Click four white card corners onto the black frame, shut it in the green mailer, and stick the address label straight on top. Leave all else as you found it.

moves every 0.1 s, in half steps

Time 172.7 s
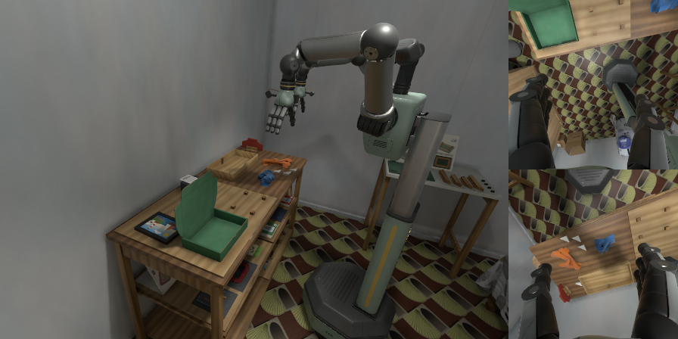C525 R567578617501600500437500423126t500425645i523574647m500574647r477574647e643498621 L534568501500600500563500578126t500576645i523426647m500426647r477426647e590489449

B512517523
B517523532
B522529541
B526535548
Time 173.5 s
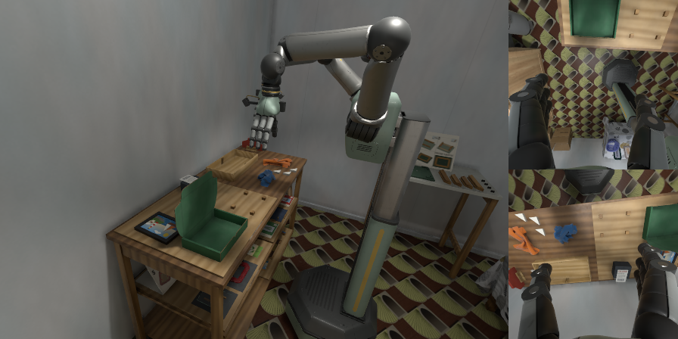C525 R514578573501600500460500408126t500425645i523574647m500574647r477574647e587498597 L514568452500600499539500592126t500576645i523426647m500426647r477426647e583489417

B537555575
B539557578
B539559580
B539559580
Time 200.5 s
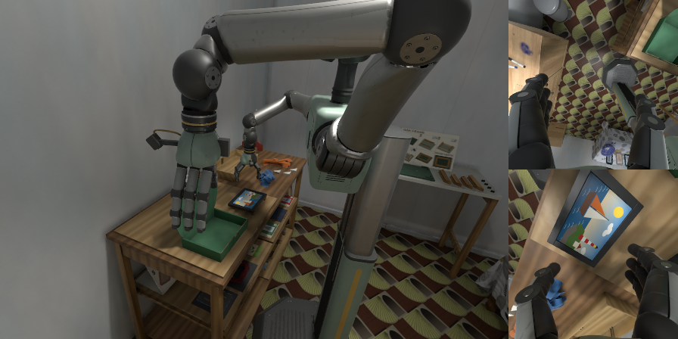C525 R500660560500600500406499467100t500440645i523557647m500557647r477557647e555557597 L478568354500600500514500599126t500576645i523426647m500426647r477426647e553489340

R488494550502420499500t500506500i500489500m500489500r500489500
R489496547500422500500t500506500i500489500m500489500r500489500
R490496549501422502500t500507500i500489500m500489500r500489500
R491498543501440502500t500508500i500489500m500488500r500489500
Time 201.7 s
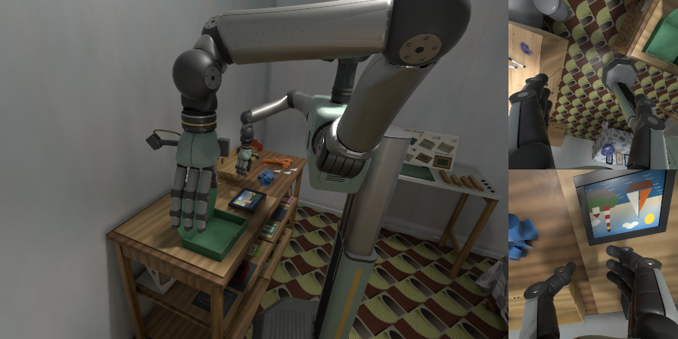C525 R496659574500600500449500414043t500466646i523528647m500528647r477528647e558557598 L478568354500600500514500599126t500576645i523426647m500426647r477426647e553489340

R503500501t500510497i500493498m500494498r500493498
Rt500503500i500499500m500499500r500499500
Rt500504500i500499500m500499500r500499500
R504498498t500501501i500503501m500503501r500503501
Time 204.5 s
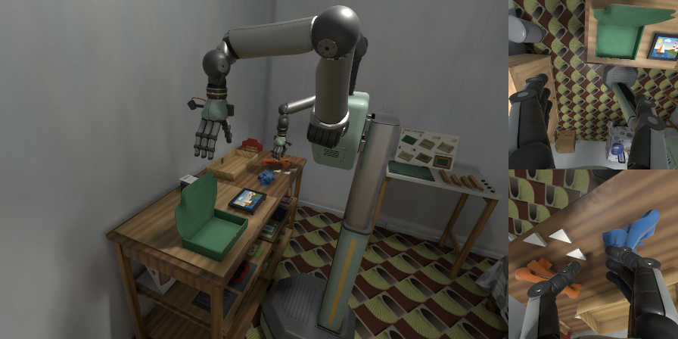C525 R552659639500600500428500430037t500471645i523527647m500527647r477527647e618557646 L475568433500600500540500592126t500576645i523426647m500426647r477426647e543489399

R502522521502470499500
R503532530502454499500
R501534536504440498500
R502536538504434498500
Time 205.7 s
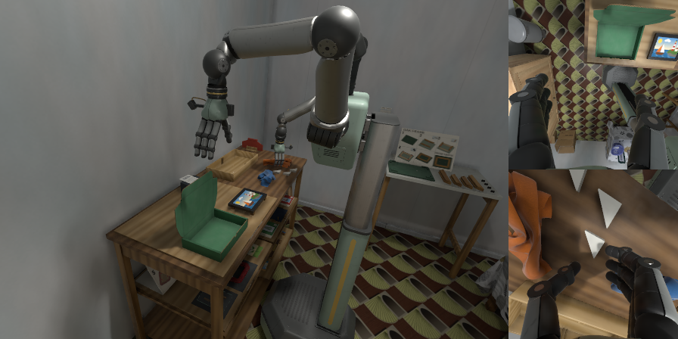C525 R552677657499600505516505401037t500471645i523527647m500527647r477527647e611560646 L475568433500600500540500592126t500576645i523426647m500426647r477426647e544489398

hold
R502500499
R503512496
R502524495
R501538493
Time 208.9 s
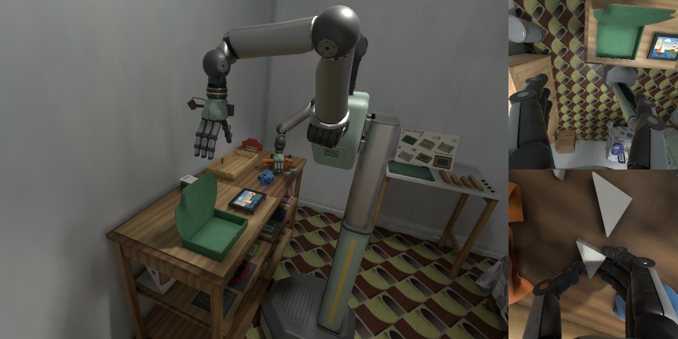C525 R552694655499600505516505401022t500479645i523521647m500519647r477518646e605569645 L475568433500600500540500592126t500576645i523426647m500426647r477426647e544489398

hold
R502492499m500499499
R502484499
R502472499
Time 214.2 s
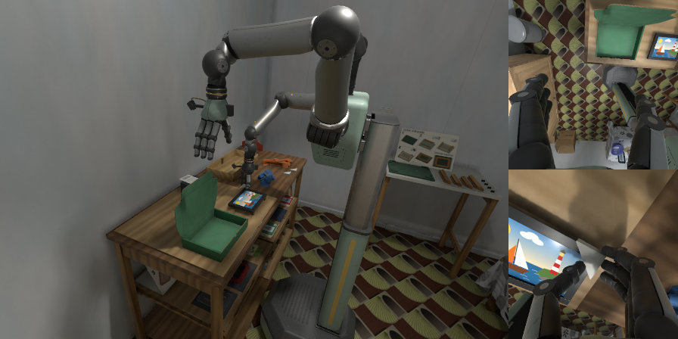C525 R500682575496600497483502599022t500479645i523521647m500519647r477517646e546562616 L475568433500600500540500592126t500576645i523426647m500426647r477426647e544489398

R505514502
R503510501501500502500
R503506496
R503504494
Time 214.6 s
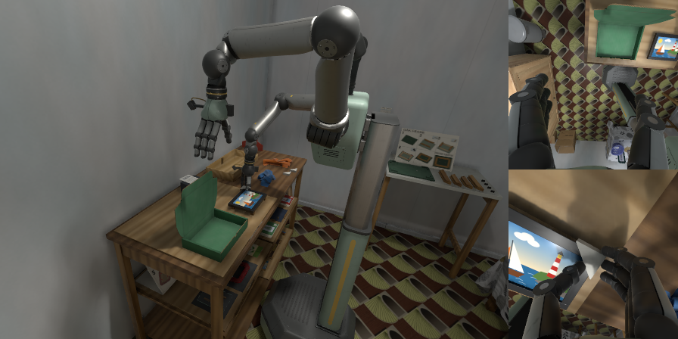C525 R500684574495600497483502599022t500479645i523521647m500519647r477517646e545564615 L475568433500600500540500592126t500576645i523426647m500426647r477426647e544489398

R504502495
R504500495
hold
Rt500501500
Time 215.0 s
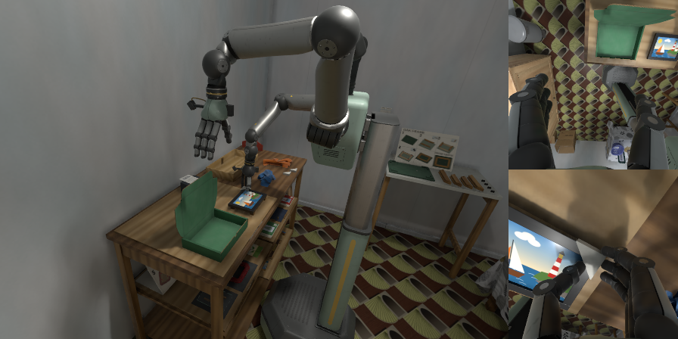C525 R500685573495600497483502599022t500479645i523521647m500519647r477517646e545564615 L475568433500600500540500592126t500576645i523426647m500426647r477426647e544489398

Ri500499500m500499500
Rt500499500i500501500m500501500
R504498503r500501500
Rt500499500i500501500m500502500r500502500
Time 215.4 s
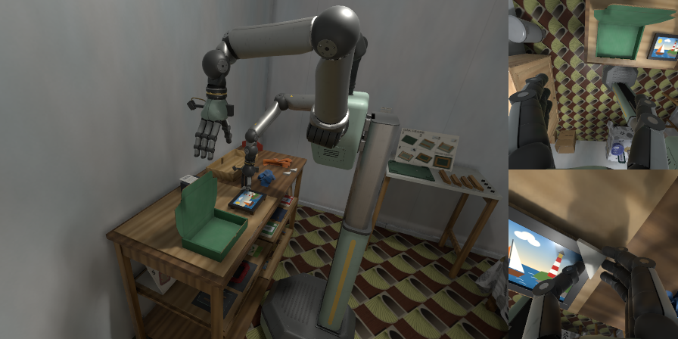C525 R500685573495600497483502599024t500478645i523522647m500520647r477518646e545564615 L475568433500600500540500592126t500576645i523426647m500426647r477426647e544489398

Rt500498500i500502500
Rt500498500i500502500m500502500r500503500
Rr500503500
Rr500503500
Ri500499499
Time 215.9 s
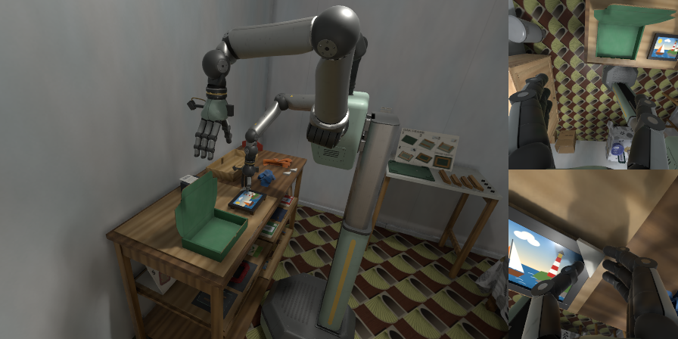C525 R500685573495600497483502599028t500476645i523523647m500522647r477522647e545564615 L475568433500600500540500592126t500576645i523426647m500426647r477426647e544489398

Rt500499500i500500499m500501500r500502500
hold
R501498502t500499500m500501500
Rt500499500
hold
R503498501
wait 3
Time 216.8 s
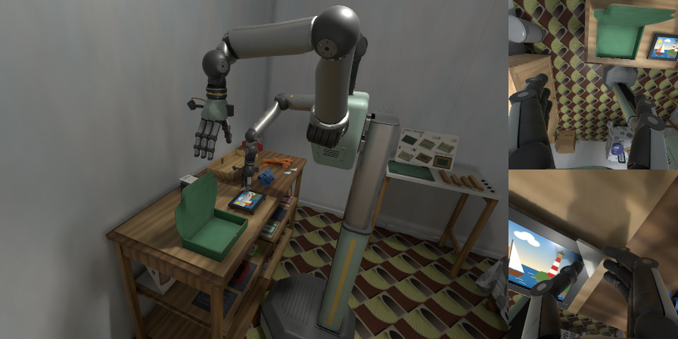C525 R500684574495600497483502599030t500475645i523524646m500523647r477523647e545564615 L475568433500600500540500592126t500576645i523426647m500426647r477426647e544489398

R503490501t500499500i500501500m500501500r500501500
R504482498500498500500
R507480492501490497500
R511486483504482495500r500501500
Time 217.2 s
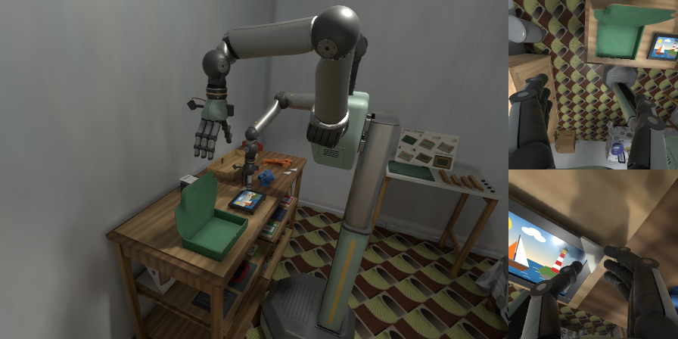C525 R501681572496600498478501598032t500474645i523524647m500524647r477524647e545562615 L475568433500600500540500592126t500576645i523426647m500426647r477426647e544489398

R514494479505474493500
R511502478503474494500
R509508486503484496500
R508512494
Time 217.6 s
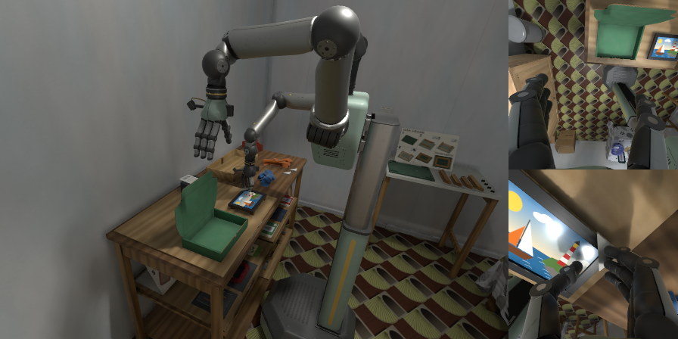C525 R503682568500600500464500593032t500474645i523524647m500524647r477525647e541561610 L475568432500600500540500592126t500576645i523426647m500426647r477426647e544489398

R504516500
R503516501
R504520498
R504522498m500502501
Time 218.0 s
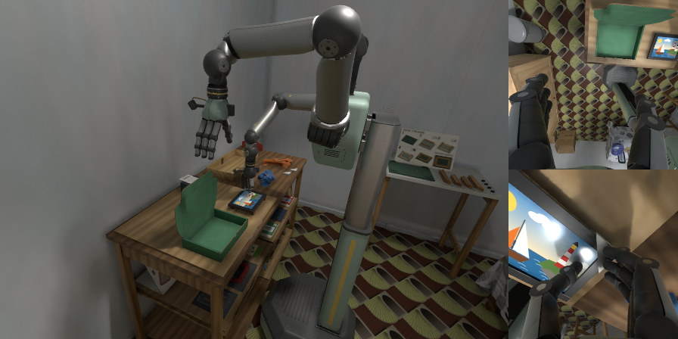C525 R503684569499600501465498594030t500474645i523522645m500522645r477525647e541562609 L476568432500600500540500592126t500576645i523426647m500426647r477426647e544489398

R504526498i500503502m500503502
R505528497
R505528497i500504503m500505503
Ri500505504m500506504
Ri500506504
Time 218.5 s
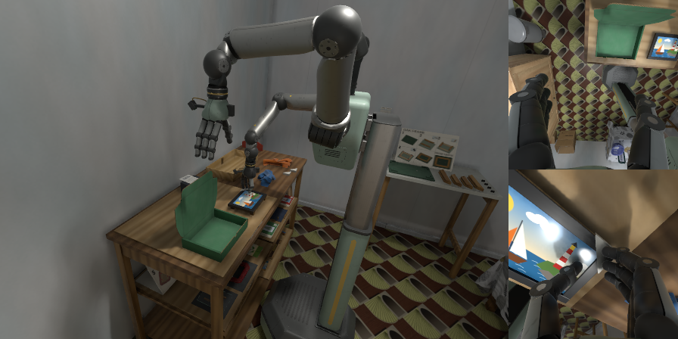C525 R502684569498600503465497594029t500474645i523521644m500521644r477525647e541563609 L476568432500600500540500592126t500576645i523426647m500426647r477426647e543489399

Ri500507504m500507505
R505524497i500508505m500508505
R505502497m500509505
R505476497t500498500i500510505m500511505r500501500e504476507
R505450504496504497500t500497500i500510502m500510503r500502500
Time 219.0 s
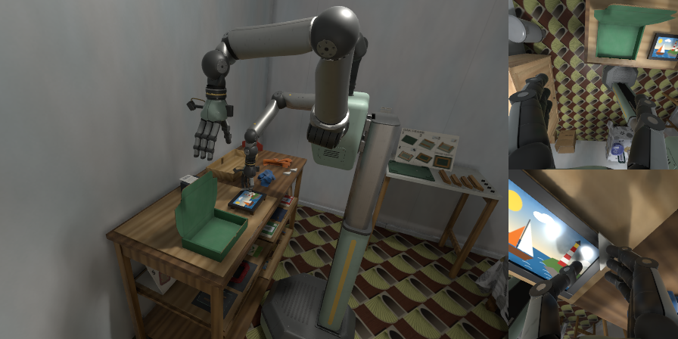C525 R502681568500600501465499594039t500474645i523529649m500530649r477525647e541561609 L474569433500600500540500592126t500576645i523426647m500426647r477426647e543489399

R511426508497514499500i500502499m500502499
R524418519497540499500i500497498m500497498r500502500
R533418532497564499500i500495498m500495498
R543434550497576499500
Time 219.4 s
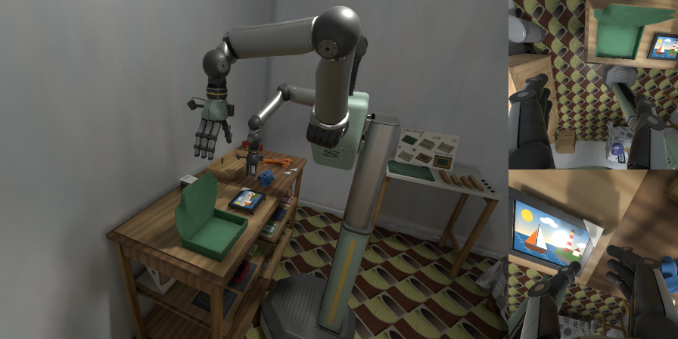C525 R507664573499600500499500600039t500471645i523528648m500528648r477527647e547551618 L475568432500600500540500592126t500576645i523426647m500426647r477426647e544489398

R551454566497580499500m500498499
R558474574497580499500
R561488576498578501500
R564496577500580500500e583500553
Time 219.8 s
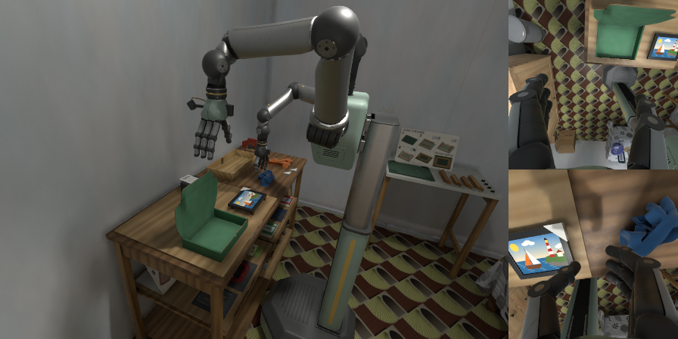C525 R519659589499600499555502583038t500471645i523527647m500527647r477527647e565550632 L475568433500600500540500592126t500576645i523426647m500426647r477426647e544489398

R566498576500580500500
R563498575498580501500
R563500575498578501500
R562500578500580500500
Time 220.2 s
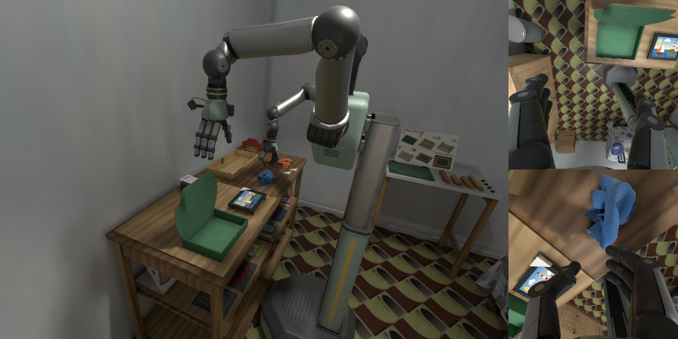C525 R533659606498600499593503538038t500471645i523527647m500527647r477527647e586551642 L475568433500600500540500592126t500576645i523426647m500426647r477426647e544489398

R561500576500578500500
R563500575498580501500
R563500575501580502500e592506510
R563500575501580502500e583504503
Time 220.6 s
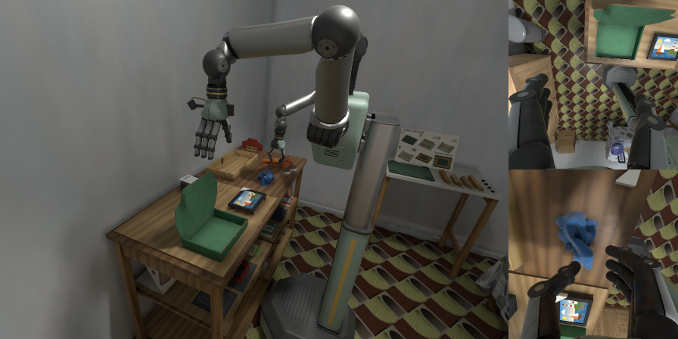C525 R546659622497600501598504478038t500471645i523527647m500527647r477527647e607553646 L475568433500600500540500592126t500576645i523426647m500426647r477426647e543489398

R560498574501578502500
R562500573500578500500
R560502574500578500500
R559512573501578502500
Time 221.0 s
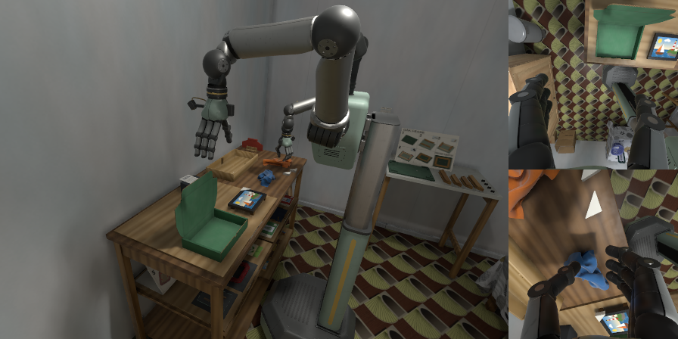C525 R559659639497600503568504427038t500471645i523527647m500527647r477527647e625556645 L475568433500600500540500592126t500576645i523426647m500426647r477426647e543489398

R557526569503578501500
R550546559502578499500
R540562549502576499500
R525566530503548501500
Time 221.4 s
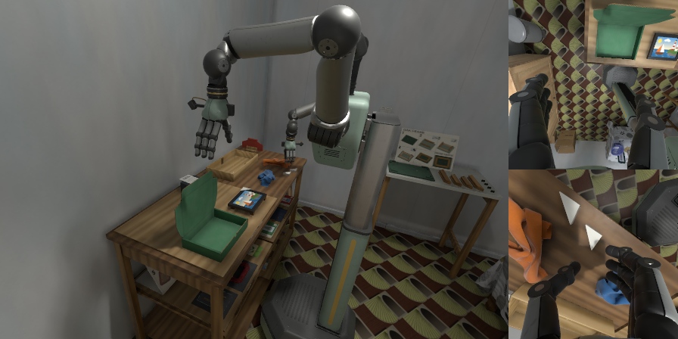C525 R569670651499600505520505402038t500471645i523527647m500527647r477527647e631558644 L475568433500600500540500592126t500576645i523426647m500426647r477426647e543489398

R512560514501518502500
R506536503
hold
hold
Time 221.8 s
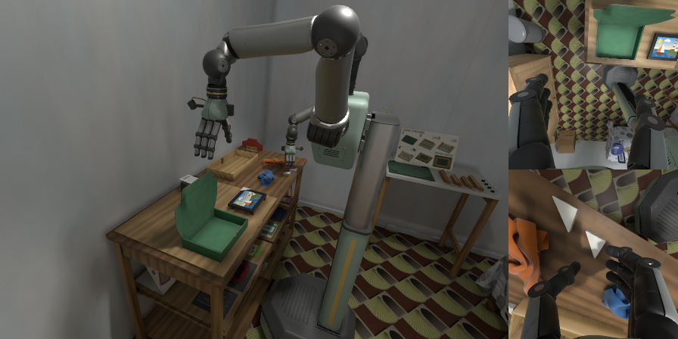C525 R570677652499600505516505401038t500471645i523527647m500527647r477527647e629560644 L475568433500600500540500592126t500576645i523426647m500426647r477426647e543489398

hold
R501498497
hold
R500500496
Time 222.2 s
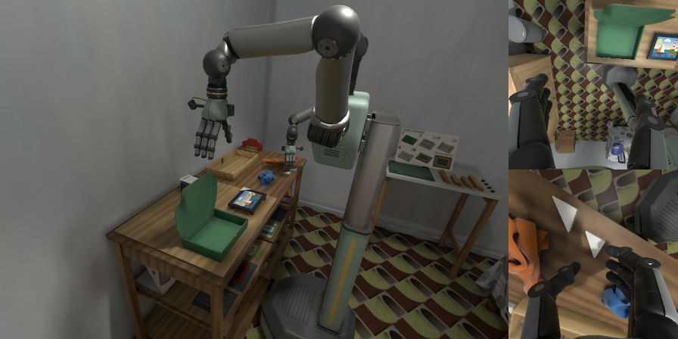C525 R569677652499600505516505401038t500471645i523527647m500527647r477527647e629560644 L475568433500600500540500592126t500576645i523426647m500426647r477426647e543489398

hold
hold
R501498497
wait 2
R501510497
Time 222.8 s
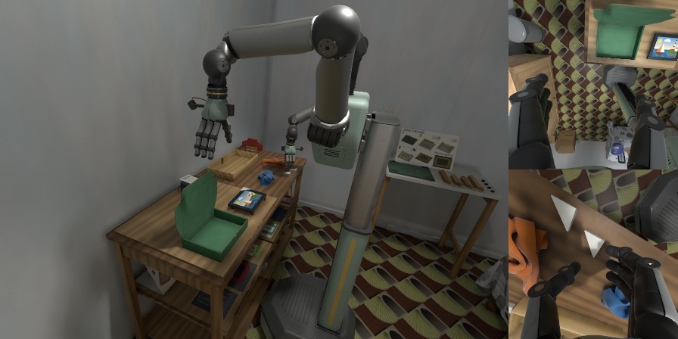C525 R569677652499600505517505402038t500471645i523527647m500527647r477527647e629560644 L475568433500600500540500592126t500576645i523426647m500426647r477426647e543489398

R502524495
R502538495
R502544495
R502548495e476524502
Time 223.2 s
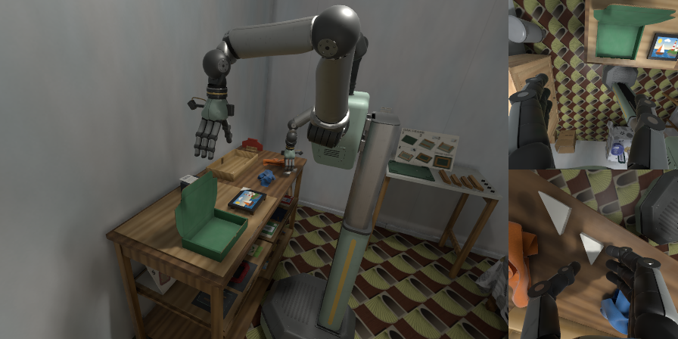C525 R569686651499600505516505401038t500471645i523527647m500527647r477527647e625562645 L475568433500600500540500592126t500576645i523426647m500426647r477426647e543489398

R500546496e476522502
R501538497
R501526497
R504512498
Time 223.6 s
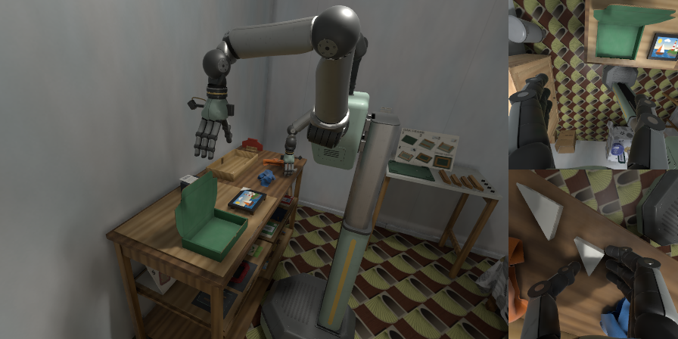C525 R569694650499600505517505401038t500471645i523527647m500527647r477527647e620566645 L475568433500600500540500592126t500576645i523426647m500426647r477426647e543489398

hold
R502498499
Rt500502500i500497500m500498500r500498500
Rt500506500i500493500m500494500r500494500
Rt500509500i500490500m500491500r500491500
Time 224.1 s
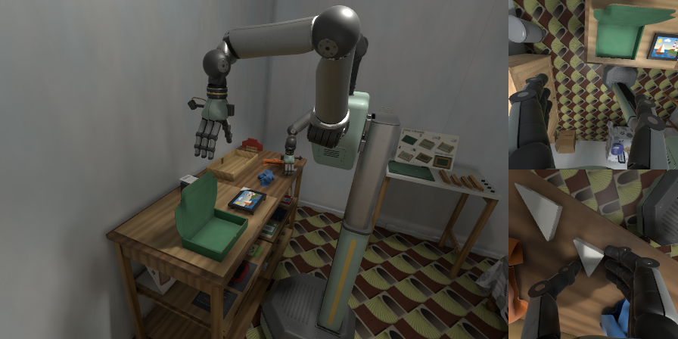C525 R569694650499600505517505402034t500473645i523525647m500525647r477525647e620566645 L475568433500600500540500592126t500576645i523426647m500426647r477426647e543489398

Rt500512500i500494500m500489500r500489500
Rt500506500i500493500m500494500r500494500
Rt500500499i500498499m500495500r500495500
Rt500502498i500496498m500500499r500501499
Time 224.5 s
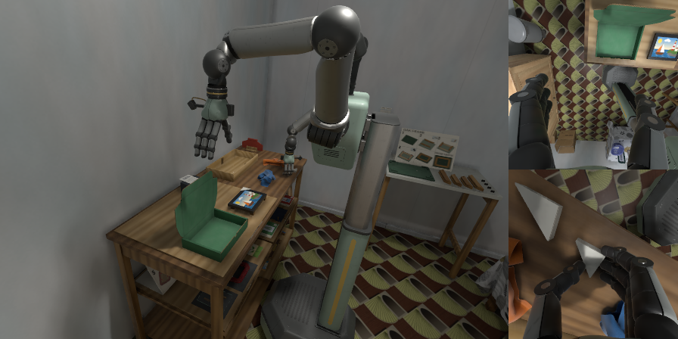C525 R569694650499600505517505402021t500478646i523520648m500518647r477516647e620566645 L475568433500600500540500592126t500576645i523426647m500426647r477426647e543489398

hold
Rt500504499i500497499
hold
hold
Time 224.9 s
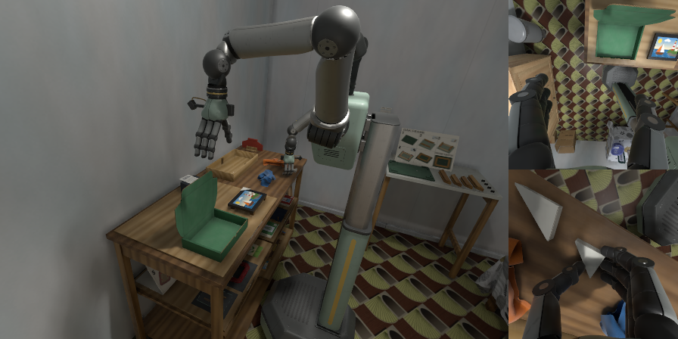C525 R569694650499600505517505402022t500479645i523520647m500518646r477518646e620566645 L475568433500600500540500592126t500576645i523426647m500426647r477426647e543489398

R502492499
R502484499
R502472499
R501462497
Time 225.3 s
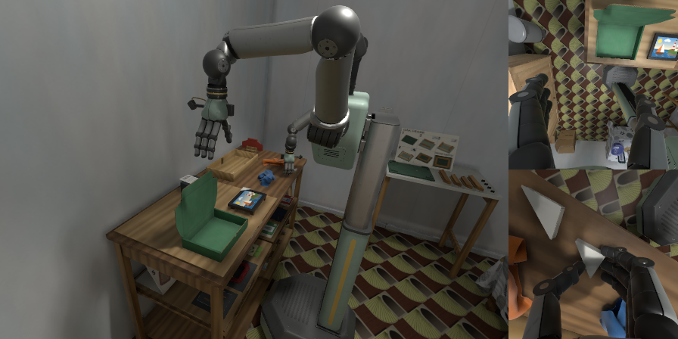C525 R569691650499600505517505402021t500479645i523520647m500518646r477518646e622565645 L475568433500600500540500592126t500576645i523426647m500426647r477426647e543489398

R502454499
R502456499
R502470499
hold
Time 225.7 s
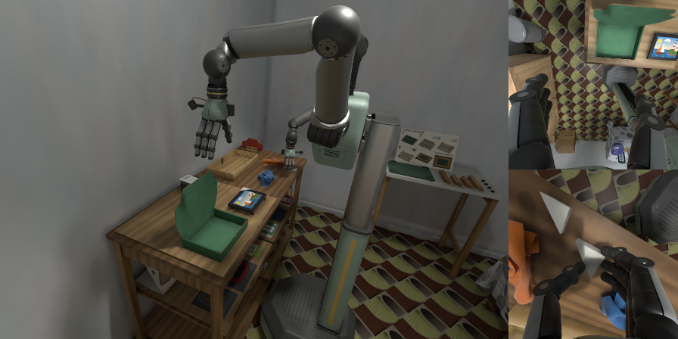C525 R569683650499600505517505402021t500479645i523520647m500518646r477518646e627562644 L475568433500600500540500592126t500576645i523426647m500426647r477426647e543489398

hold
hold
R499468494
R493438483
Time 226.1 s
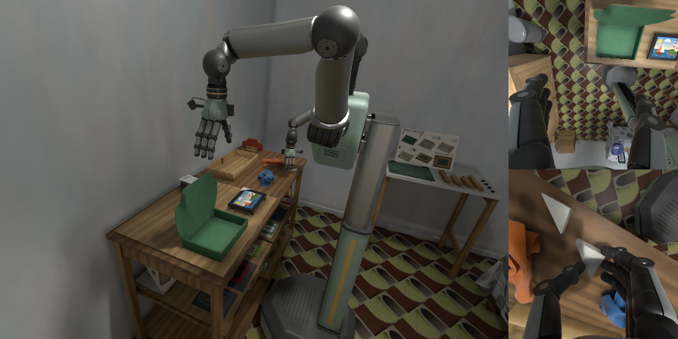C525 R569680650499600505517505402021t500479645i523520647m500518646r477518646e628562644 L475568433500600500540500592126t500576645i523426647m500426647r477426647e543489398

R480424454
R467426425
R456450406
R450474393499502498500e422494512
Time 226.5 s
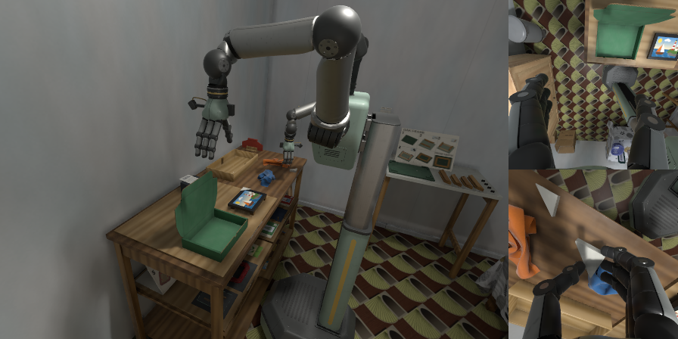C525 R563666636498600505517506402021t500479645i523520647m500518646r477518646e627560645 L476568433500600500540500592126t500576645i523426647m500426647r477426647e543489399

R446492386e398498509
R446496386499500498500
R449500384
R449498384
